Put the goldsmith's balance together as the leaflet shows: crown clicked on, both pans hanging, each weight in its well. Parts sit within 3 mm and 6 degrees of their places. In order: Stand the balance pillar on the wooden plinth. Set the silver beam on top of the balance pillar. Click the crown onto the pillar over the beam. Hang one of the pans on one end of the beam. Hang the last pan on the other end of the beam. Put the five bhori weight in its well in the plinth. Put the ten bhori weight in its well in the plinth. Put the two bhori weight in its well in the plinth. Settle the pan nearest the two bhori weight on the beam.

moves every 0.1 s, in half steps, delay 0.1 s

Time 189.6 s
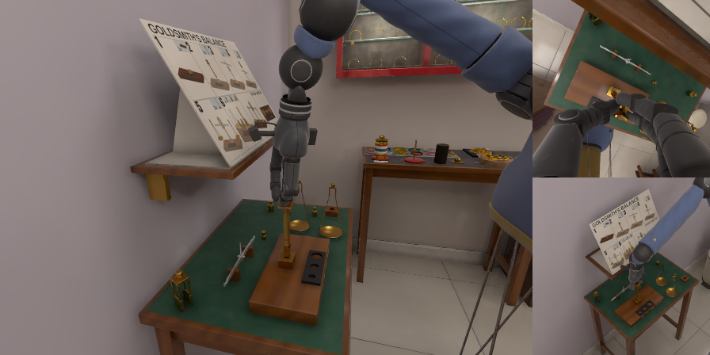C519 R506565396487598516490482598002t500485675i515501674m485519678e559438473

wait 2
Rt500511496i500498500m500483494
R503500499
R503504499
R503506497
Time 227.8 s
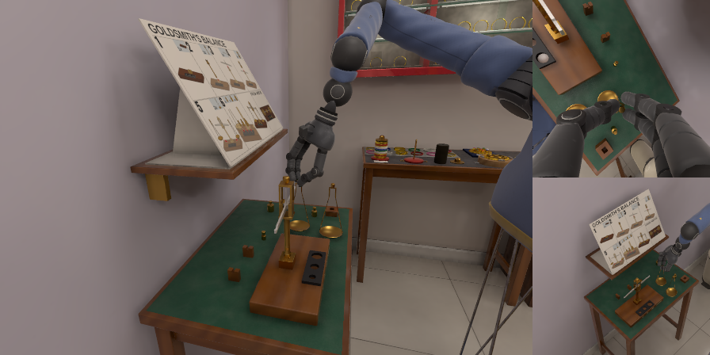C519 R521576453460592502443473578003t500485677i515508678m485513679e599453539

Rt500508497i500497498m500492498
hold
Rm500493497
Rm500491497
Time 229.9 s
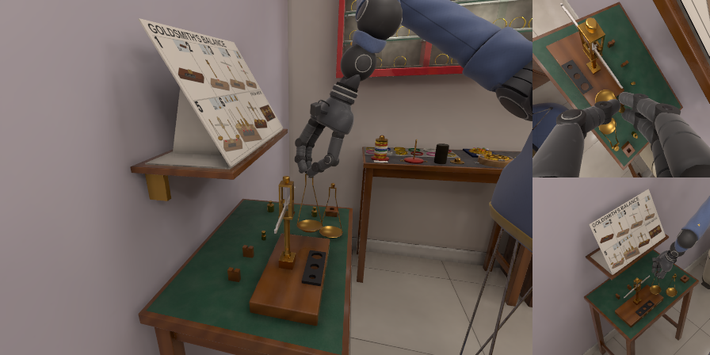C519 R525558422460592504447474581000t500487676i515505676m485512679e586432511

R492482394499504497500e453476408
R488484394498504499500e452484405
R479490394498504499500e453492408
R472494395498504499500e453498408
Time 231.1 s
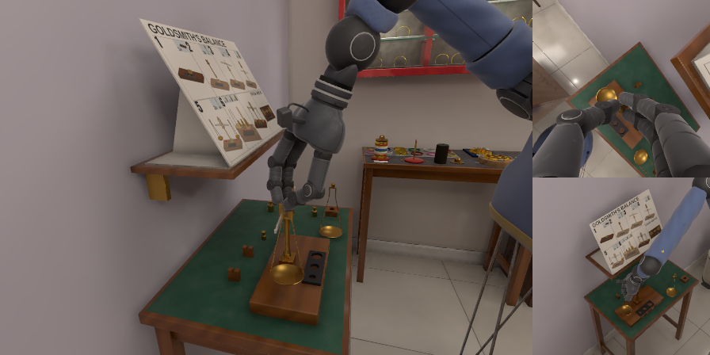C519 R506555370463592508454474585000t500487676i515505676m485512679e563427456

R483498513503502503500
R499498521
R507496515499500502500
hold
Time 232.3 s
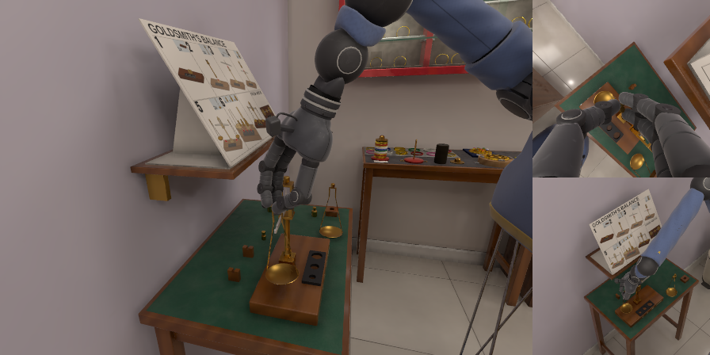C519 R502559373461591511456471585000t500487676i515505676m485512679e560429455

R497530497
R499522497
R501516498
R503510499e496506492
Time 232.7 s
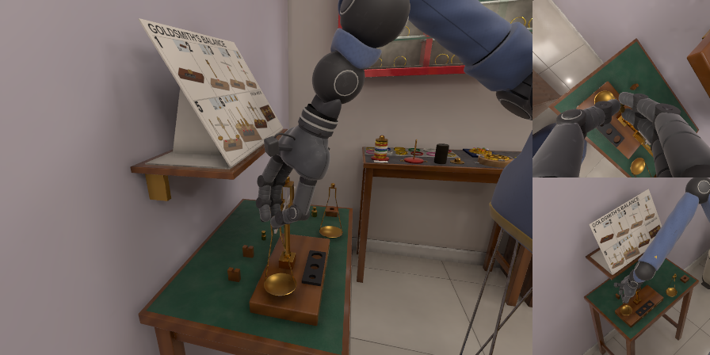C519 R501566373461591512455470584000t500487676i515505676m485512679e557433453

R503506497e498504493
R501500496
hold
R501498498
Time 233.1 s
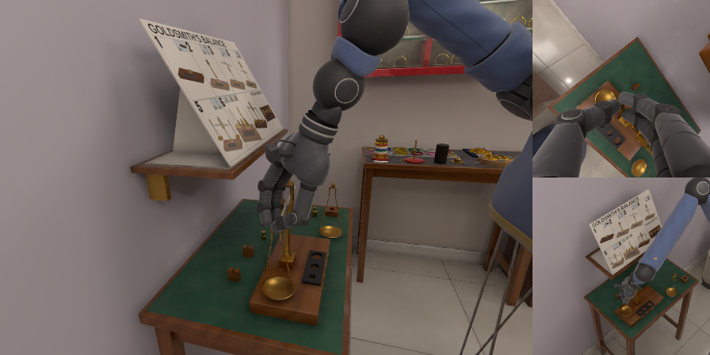C519 R501568373461591512455470584000t500487676i515505676m485512679e557433452

hold
hold
hold
R503496497503500499500
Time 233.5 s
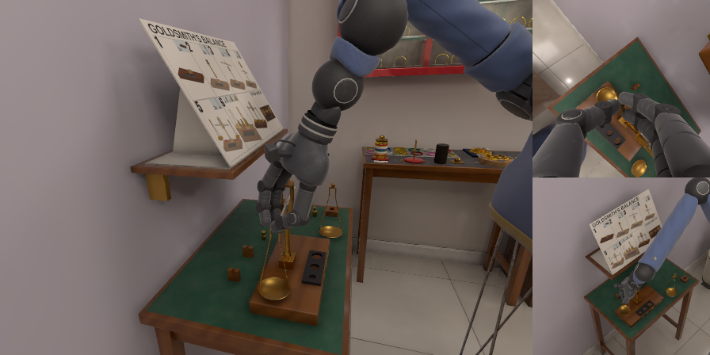C519 R501568373461591512455470584000t500487676i515505676m485512679e557434452

R503494499
R501494496501500498500
R501496496501502496500m500490496
R503498499
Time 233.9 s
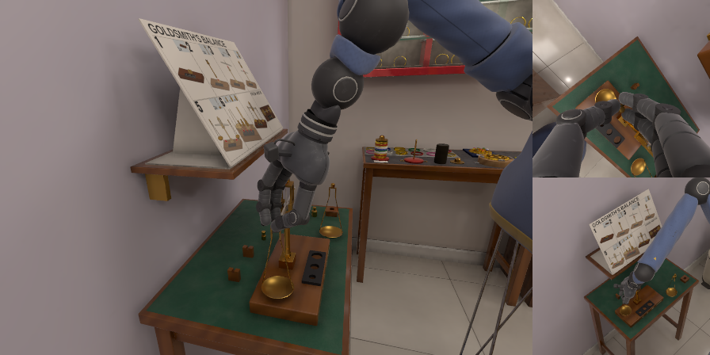C519 R501568373462592513455469584000t500487676i515505676m485512679e557433451

R503500499501500496500
hold
R501500496501500498500
R501500496
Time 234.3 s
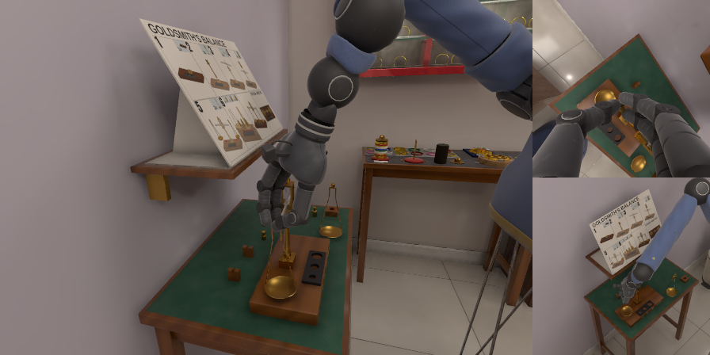C519 R501568373465592514455470584000t500487676i515505676m485512679e557434451

hold
R503498499
hold
hold
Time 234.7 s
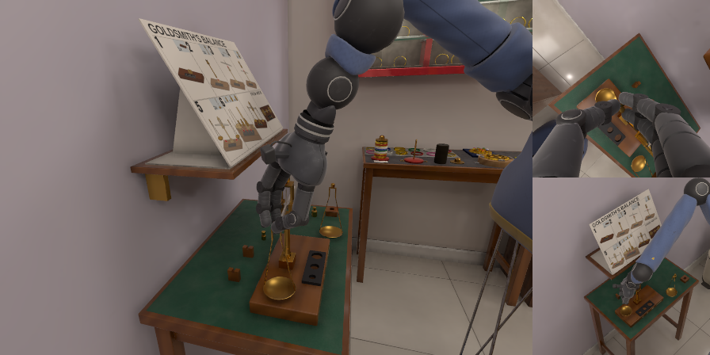C519 R501568373465593514454470584000t500487676i515505676m485512679e556434451

hold
R501486496
R501474496
R503478499
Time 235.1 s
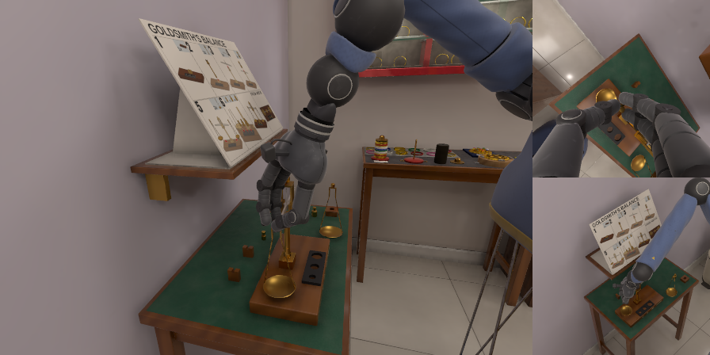C519 R501567373465593514454470584000t500487676i515505676m485512679e557433451

R503490499
hold
hold
hold
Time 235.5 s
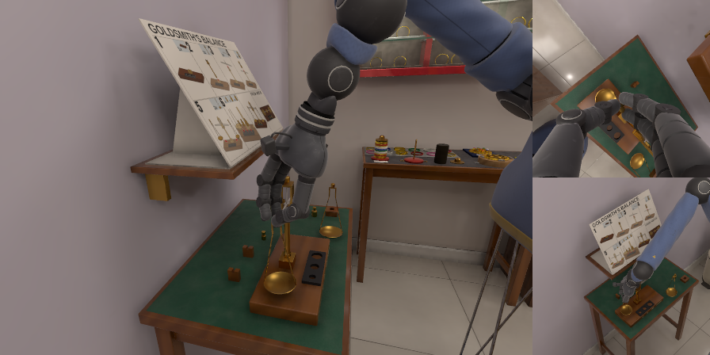C519 R501565373465593514454470584000t500487676i515505676m485512679e558432451

hold
hold
hold
hold
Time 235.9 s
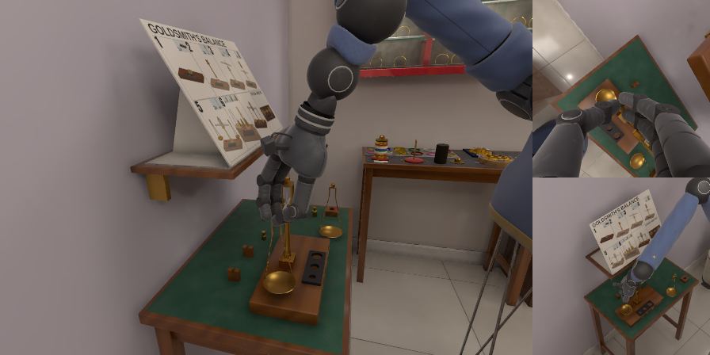C519 R501565373465593514454470584000t500487676i515505676m485512679e558432451

hold
hold
hold
hold
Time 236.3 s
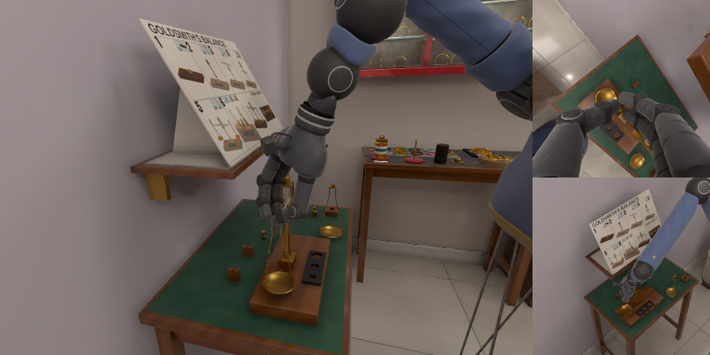C519 R501565373465593514454470584000t500487676i515505676m485512679e558432451

hold
R503498499
R502498501499500502500
R501500503499500504500
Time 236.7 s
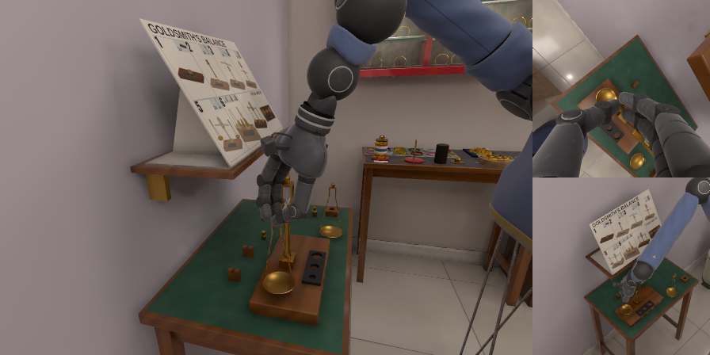C519 R501565373465593514455470584000t500487676i515505676m485512679e558432451

R501500503499500504500
R503502499
R503504497
R503508497
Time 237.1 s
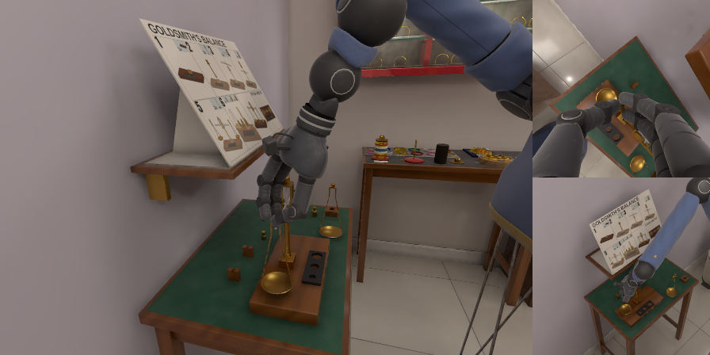C519 R501566374463592513455470584000t500487676i515505676m485512679e558432453

R503510499
R501512498
R501510496
R503506497
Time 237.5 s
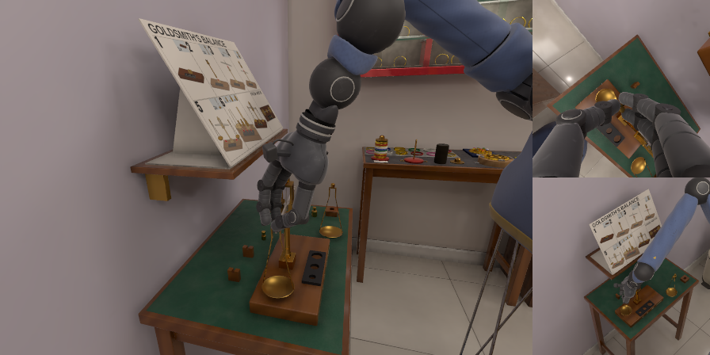C519 R501569374463592513455470584000t500487676i515505676m485512679e557434452

hold
hold
hold
R501488498
R501476498
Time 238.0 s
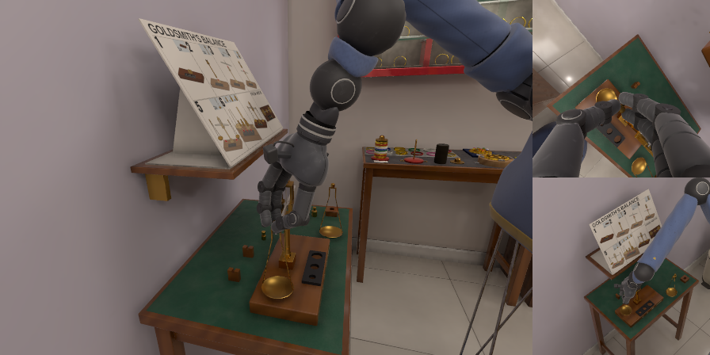C519 R501569374463592513455470584000t500488676i515505676m485512679e556434452

R503478499
hold
hold
hold
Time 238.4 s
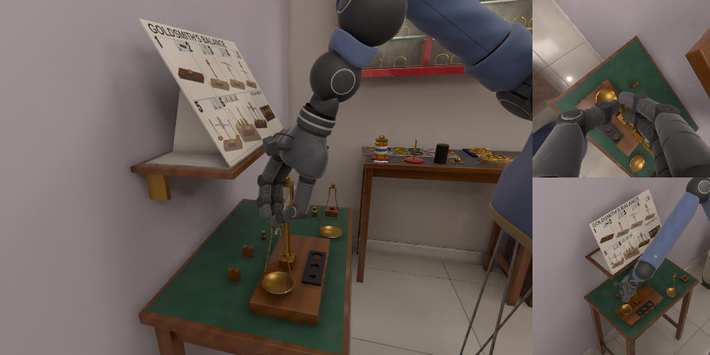C519 R501566374463592513455470584000t500487676i515505676m485512679e558433453

R501498496
hold
R501502496499500502500
R501506496
